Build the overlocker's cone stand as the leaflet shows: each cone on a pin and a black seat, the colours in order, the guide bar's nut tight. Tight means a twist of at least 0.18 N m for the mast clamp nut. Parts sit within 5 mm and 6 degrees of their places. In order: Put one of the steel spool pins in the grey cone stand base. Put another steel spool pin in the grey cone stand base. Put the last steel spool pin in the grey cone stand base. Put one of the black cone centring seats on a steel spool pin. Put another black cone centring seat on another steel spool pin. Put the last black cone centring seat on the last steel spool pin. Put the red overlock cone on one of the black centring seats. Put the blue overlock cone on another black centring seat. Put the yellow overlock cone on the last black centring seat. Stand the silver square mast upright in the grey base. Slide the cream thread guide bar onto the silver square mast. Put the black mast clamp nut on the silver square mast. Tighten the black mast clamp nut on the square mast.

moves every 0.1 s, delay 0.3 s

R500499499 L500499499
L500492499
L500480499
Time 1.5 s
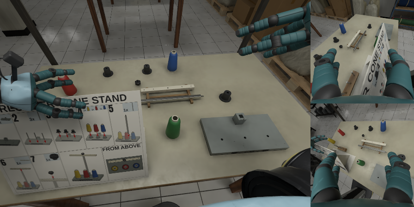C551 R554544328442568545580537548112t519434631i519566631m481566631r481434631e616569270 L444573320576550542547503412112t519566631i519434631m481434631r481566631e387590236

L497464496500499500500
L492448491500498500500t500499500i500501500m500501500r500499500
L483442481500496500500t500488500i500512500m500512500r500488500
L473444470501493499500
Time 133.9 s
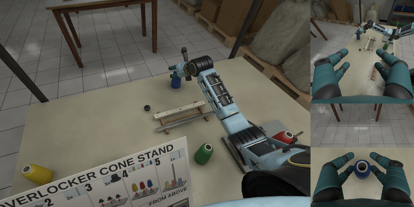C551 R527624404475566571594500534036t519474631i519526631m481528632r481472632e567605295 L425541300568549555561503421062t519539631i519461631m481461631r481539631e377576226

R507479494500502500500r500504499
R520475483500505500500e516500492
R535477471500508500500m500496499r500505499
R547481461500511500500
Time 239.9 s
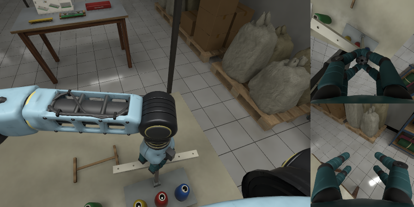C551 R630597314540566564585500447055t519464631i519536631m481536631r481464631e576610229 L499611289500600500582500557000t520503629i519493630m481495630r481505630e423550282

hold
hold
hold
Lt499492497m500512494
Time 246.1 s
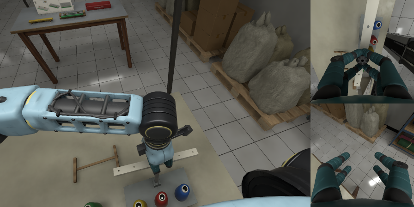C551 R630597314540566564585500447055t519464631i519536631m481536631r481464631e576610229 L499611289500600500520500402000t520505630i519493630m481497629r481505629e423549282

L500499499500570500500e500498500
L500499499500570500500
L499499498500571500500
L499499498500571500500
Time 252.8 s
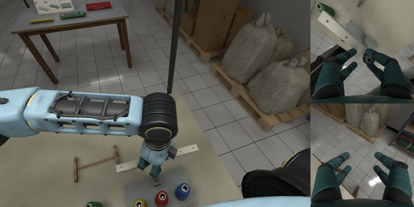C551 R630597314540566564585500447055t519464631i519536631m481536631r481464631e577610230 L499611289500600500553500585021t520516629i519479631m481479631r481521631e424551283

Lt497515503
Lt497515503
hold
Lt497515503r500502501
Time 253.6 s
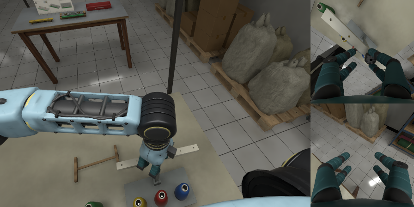C551 R630596314540566564585500447055t519464631i519536631m481536631r481464631e577610230 L499611289500600500552500585027t520521631i519478631m481478631r481524631e424550283

L505501503500483500500t499498501r500495500e504498501
Re500500500 L505501502500462500500t499497500r500494499e503497501
L503501501500444500500t499497499i500506498m500506498r500494498e501496500
Re502502501 L501501500500435500500t498492497i500512496m500512496r500490496
L499500499500432500500t498490497i500513495m500513495r500490496
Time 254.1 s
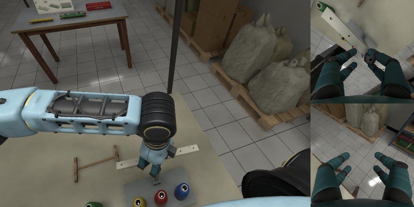C551 R630597314540566564585500447055t519464631i519536631m481536631r481464631e577610230 L499611289500600500544500590020t520518631i519482631m481482631r481519631e424550283

L498500498500431499500t499493498i500509497m500509497r500494498
L498499498500430499500t499498500i500501500m500501500r500502501
L499499498500430499500t500499500i500497501m500497501r500508503
L500499498500430500500t500499500i500494502m500496501r500508503
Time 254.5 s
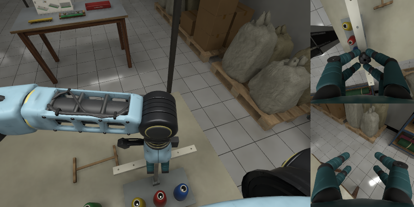C551 R630597314540566564585500447055t519464631i519536631m481536631r481464631e576610229 L499611289499600500478500598005t519513629i519492628m481492628r481506626e423548282

L500499498500432500500t500498500i500496502m500498501r500506503
L499500498500448500500t500499500m500498501
Li500498501m500498501r500503501
Lt500502500i500497501m500497501r500503501
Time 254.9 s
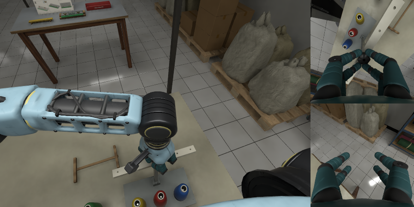C551 R630597314540566564585500447055t519464631i519536631m481536631r481464631e576610229 L499611289500600500417500556009t519514630i519490629m481489629r481509628e423549282

Lt499500500i500500501m500500501r500501500
Lt500496499i500506499m500506499r500495499
Lt500492497i500512495m500512496r500489496
Lt500491497i500513494m500513494r500487495
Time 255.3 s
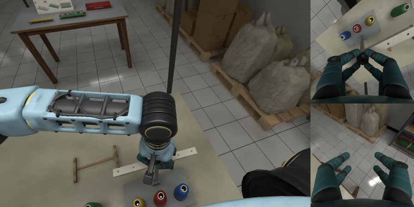C551 R630597314540566564585500447055t519464631i519536631m481536631r481464631e576610229 L499611289500600500403500523010t519514630i519487630m481487630r481513630e423550282

L500499499500502500500t500496499i500507498m500506498r500493498
L500499499500517500500i500505498
L500499499500536500500t500497499m500505498
L499499498500552500500i500506498r500494498e500498500
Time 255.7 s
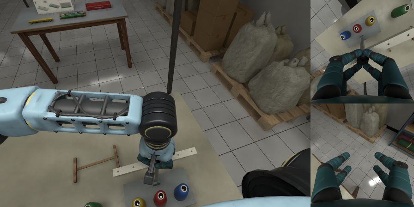C551 R630597314540566564585500447055t519464631i519536631m481536631r481464631e576610229 L499611289500600500403500523000t519508629i519493628m481494628r481508628e423550282

L499499498500559500500m500505498
L499499498500546500500t499498500r500493497
L500499498500528500500t499498499i500509496m500504498r500490495
Lt499497499i500511495m500503498r500487494
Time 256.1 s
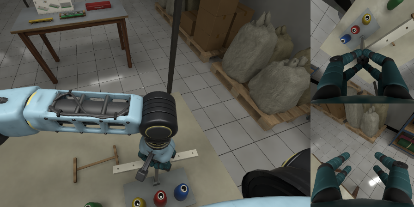C551 R630597314540566564585500447055t519464631i519536631m481536631r481464631e576610229 L499611289500600500418500557000t519507628i519493629m481496628r481509630e423550282

L499499497i500512494m500504498r500485494
Lr500486494
Lt498496499i500513494m500505498r500485494
hold
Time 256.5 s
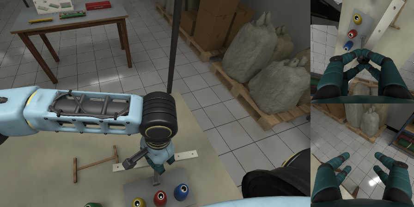C551 R630597314540566564585500447055t519464631i519536631m481536631r481464631e576610229 L499612289499600500439500579000t520505628i519492630m481500626r481511630e423550282

L499499498500503500500
L499499498500514500500t498495498i500514494m500506497r500484493
L499499498500526500500
L500499498500526500500
hold
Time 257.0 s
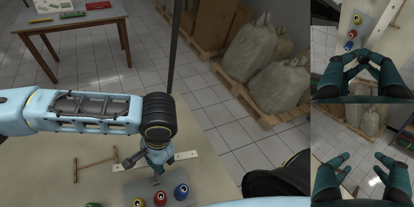C551 R630597314540566564585500447055t519464631i519536631m481536631r481464631e576610229 L499612289500600500440500580000t521504629i519492630m481500627r481510631e423550282

Lt498496498i500516493r500483492
hold
hold
hold
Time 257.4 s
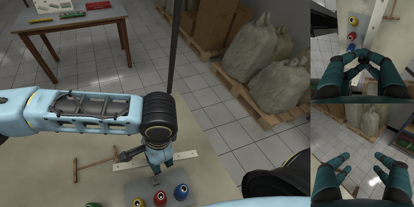C551 R630597314540566564585500447055t519464631i519536631m481536631r481464631e576610229 L499612289499600500460500592000t521503628i519492630m481501626r481508630e423550282

L499499498500523499500
L499499498500541499500
L499499498500542499500m500505498r500485493
Lt498497499i500513494m500502499r500487494
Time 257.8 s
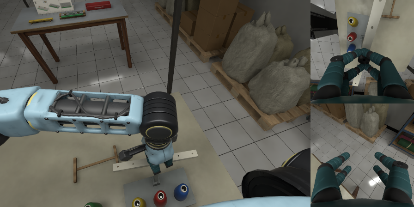C551 R630597314540566564585500447055t519464631i519536631m481536631r481464631e576610229 L499612289499600500462500592000t521503628i519493630m481501626r481508630e423550282

Lt498498499i500513494m500503499r500484493
Li500514493r500482492
Lt498498499i500515493m500503499r500480491
hold
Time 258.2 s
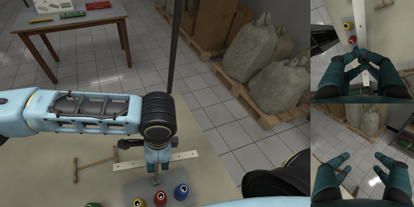C551 R630597314540566564585500447055t519464631i519536631m481536631r481464631e576610229 L499611289500600500499500600000t521500627i519493630m481504625r481512631e423551282

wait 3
L500500499500515501500e503496501
Re501500500 L500500499500527501500
L500500499501527500500t498498499
Li500517491
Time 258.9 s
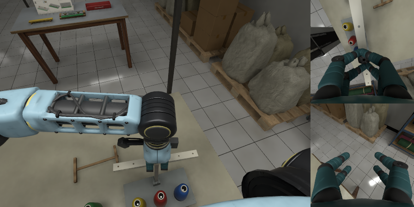C551 R630597314540566564585500447055t519464631i519536631m481536631r481464631e576610229 L499611289500600500500500600000t521500627i519494631m481504625r481512632e423551282

hold
L499501499500503500500
hold
hold
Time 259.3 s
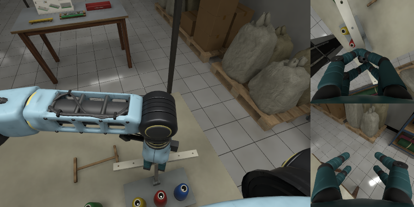C551 R630597314540566564585500447055t519464631i519536631m481536631r481464631e576610230 L499611289500600500524500597000t521498626i519491632m481505624r481513632e423550283

L499501499500483500500
L499501499500465500500e500498500
L499502499500450500500
L499502499500447500500t499499500
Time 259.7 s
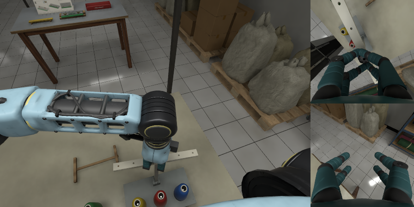C551 R630597314540566564585500447055t519464631i519536631m481536631r481464631e576610229 L499611289500600500525500597000t521498626i519490632m481505624r481513632e423550282

L499502499500459500500t499503502i500510495m500497502r500487494
Lt499513503i500496498m500485504r500501497
Lt499520504i500485501m500477505r500512500
Lt499521503i500483501m500476505r500515501
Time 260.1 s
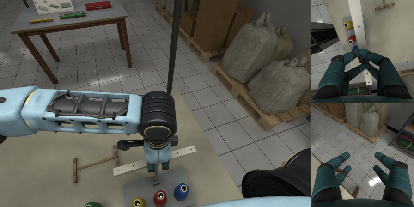C551 R630597314540566564585500447055t519464631i519536631m481536631r481464631e576610229 L499611289500600500477500597000t520500627i519493631m481502626r481510632e423550282

Lt499517502m500483503r500514501
Lt498512500i500494500m500493500r500510500
Lt499503500m500499500r500504500
Lt499497500r500499500
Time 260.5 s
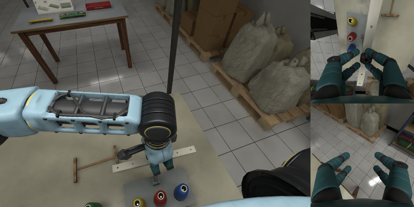C551 R630597314540566564585500447055t519464631i519536631m481536631r481464631e576610229 L499612289500600500463500593026t520522631i519480631m481479631r481521631e423550282

Lr500497500
Lt500497500r500497500
hold
Lt500499500
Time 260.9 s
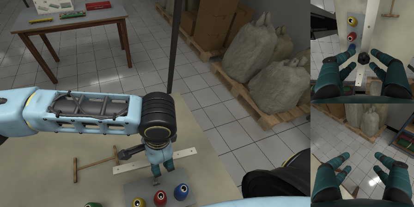C551 R630597314540566564585500447055t519464631i519536631m481536631r481464631e576610229 L499612289500600500463500593031t518524631i519478631m481478631r481524631e423550282

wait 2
L499489498
L496479497
L485472491
L470473485e473486490
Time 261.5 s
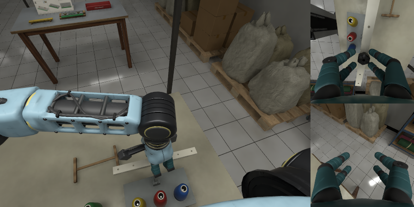C551 R630597314540566564585500447055t519464631i519536631m481536631r481464631e576610229 L499611289500600500463500593028t518522631i519478631m481478631r481522631e423550282

L455479479e459489483
L445486475e449491476
L442492473
L444494473
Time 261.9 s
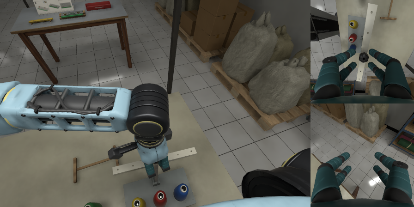C551 R630597314540566564585500447055t519464631i519536631m481536631r481464631e575610229 L492603286500600501463499593028t518522631i519478631m481478631r481522631e415546279

L453496477
L464497482
L477499488
hold
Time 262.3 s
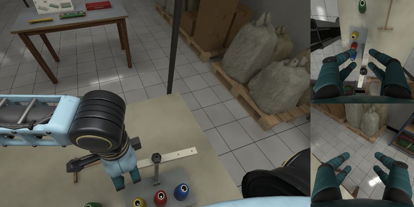C551 R630597314540566564585500447055t519464631i519536631m481536631r481464631e577610229 L475600279501600501463499593028t518522631i519478631m481478631r481522631e399545270

hold
hold
hold
hold
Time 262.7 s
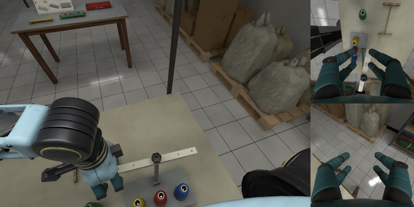C551 R630597314540566564585500447055t519464631i519536631m481536631r481464631e576610230 L469600276501600500463500593028t518522631i519478631m481478631r481522631e393546266

hold
hold
hold
hold
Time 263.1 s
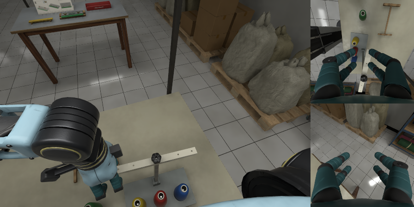C551 R630597314540566564585500447055t519464631i519536631m481536631r481464631e576610229 L469600276500600500463500593028t518522631i519478631m481478631r481522631e393545266

hold
hold
hold
hold
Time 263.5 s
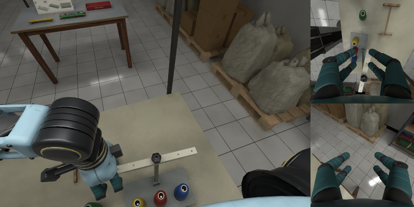C551 R630597314540566564585500447055t519464631i519536631m481536631r481464631e576610229 L469600276500600500463500593028t518522631i519478631m481478631r481522631e394545266

done
